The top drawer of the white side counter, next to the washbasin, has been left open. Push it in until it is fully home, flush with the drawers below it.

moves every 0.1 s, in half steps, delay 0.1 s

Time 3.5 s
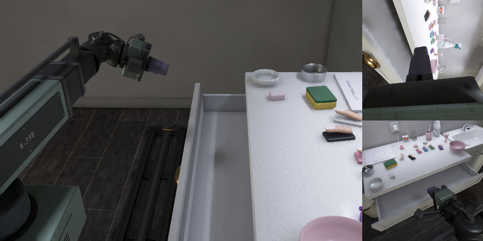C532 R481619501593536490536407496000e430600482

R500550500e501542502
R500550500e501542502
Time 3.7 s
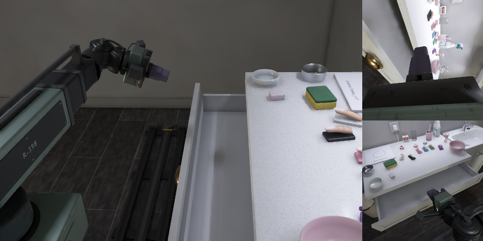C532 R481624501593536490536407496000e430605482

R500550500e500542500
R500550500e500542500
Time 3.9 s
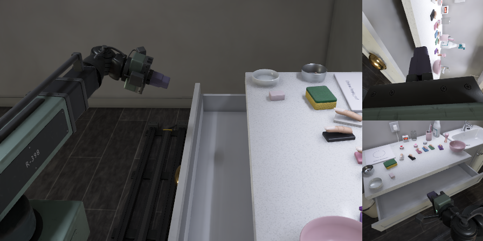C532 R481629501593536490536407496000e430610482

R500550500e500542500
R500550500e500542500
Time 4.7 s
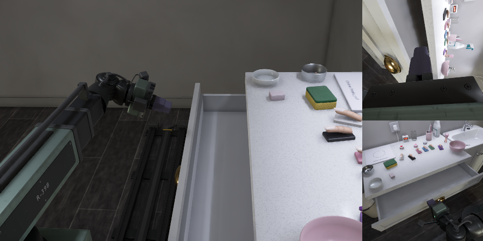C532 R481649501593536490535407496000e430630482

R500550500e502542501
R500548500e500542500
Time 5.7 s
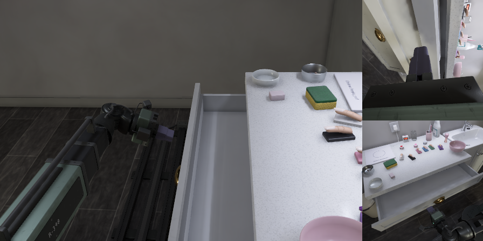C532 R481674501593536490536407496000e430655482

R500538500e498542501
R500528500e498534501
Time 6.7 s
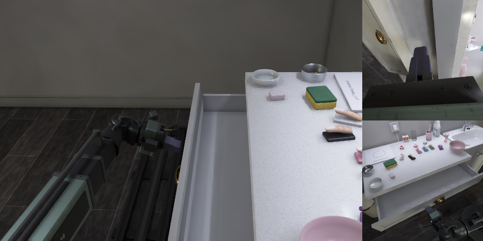C532 R487682500593534490534406496000e433665481

R556500493
R570500491
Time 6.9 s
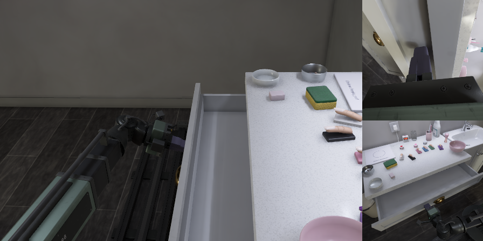C532 R492682500593534490534406496000e438665481

R589500490
R596500487
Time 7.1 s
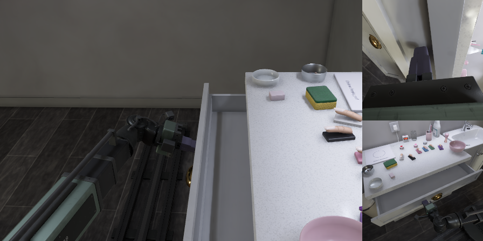C532 R501682499593534490534406496000e444665481

R603500487
R600500486
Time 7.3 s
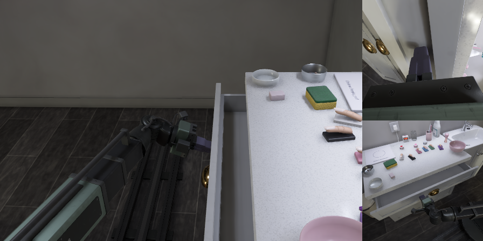C532 R512682498593534490534406496000e453665480

R595500488
R584500489
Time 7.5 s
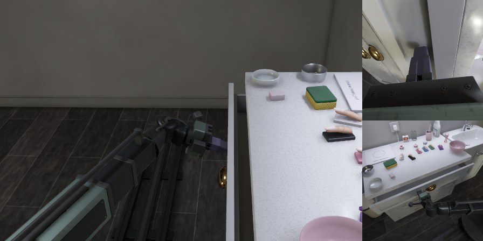C532 R524682496593534490534406496000e463665480

R572500490
R560500492
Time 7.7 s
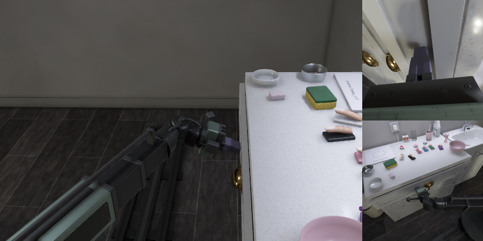C532 R533682495593534490534406496000e472665479

R546500494
R537500497
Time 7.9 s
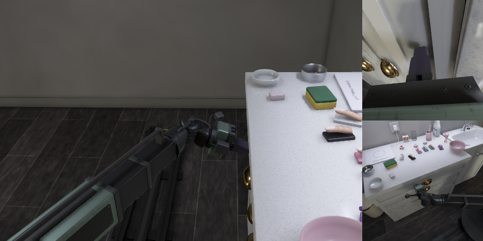C532 R539682494593534490534406496000e478665479

R527500498
R520500498
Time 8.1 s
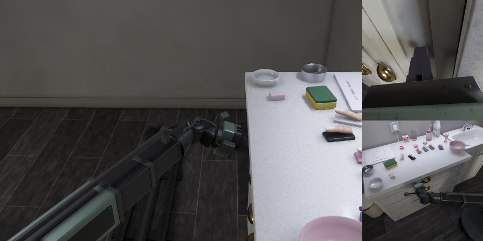C532 R543682494593534490534406496000e482665479

R514500498
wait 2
R486500502500500500540
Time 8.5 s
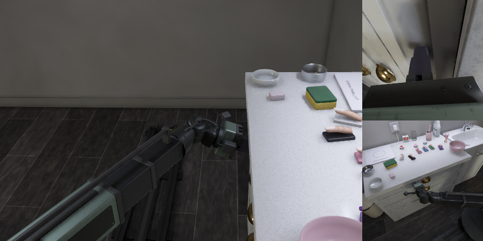C532 R543682494593535490534406496000e483665479

R456500507500500500540
R422498511500500500540
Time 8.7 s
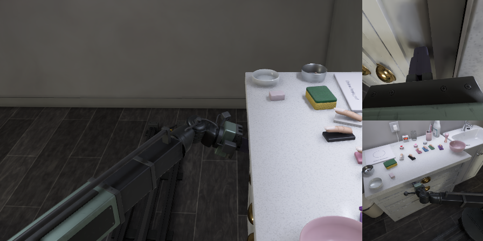C532 R542682494593535489534406496000e482665479

R405500512500500500540
R405500510500500500540
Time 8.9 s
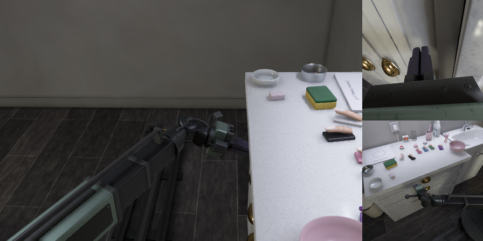C532 R534682495593534489534406496009e474665480

R413500510500500500540
R431500508500500500540
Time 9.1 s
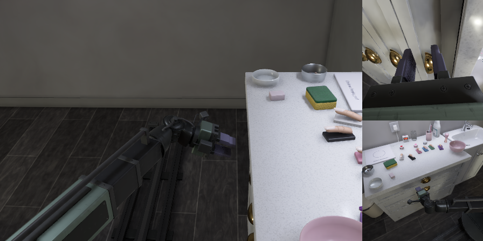C532 R523682496593534490534406496038e465665480

R454500506500500500540
R476500503500500500528
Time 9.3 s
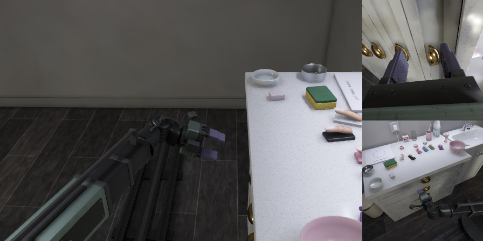C532 R515682497593534490534406496066e458665480

hold
hold
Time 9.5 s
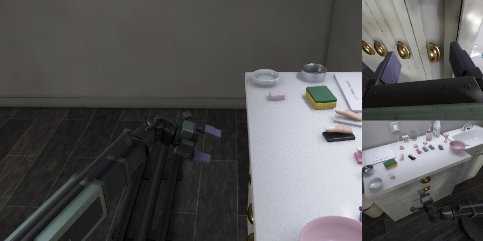C532 R512682498593534490534406496094e456665480

hold
hold
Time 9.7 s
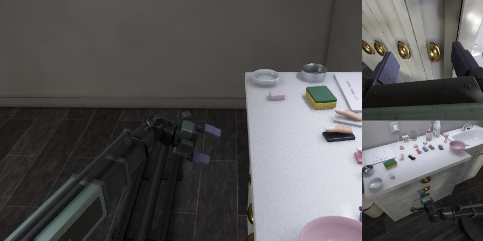C532 R512682498593534490534406496094e456665480

hold
hold
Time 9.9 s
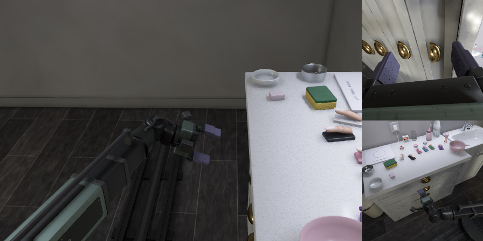C532 R512682498593534490534406496094e456665480

hold
hold
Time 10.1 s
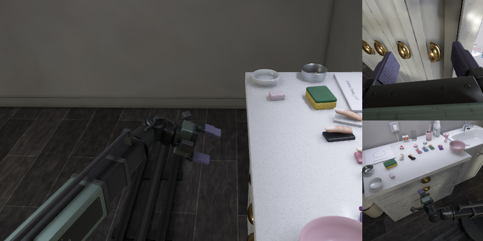C532 R512682498593534490534406496094e456665480

hold
hold
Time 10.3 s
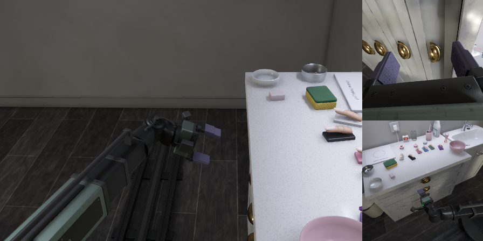C532 R512682498593534490534406496094e456665480

done
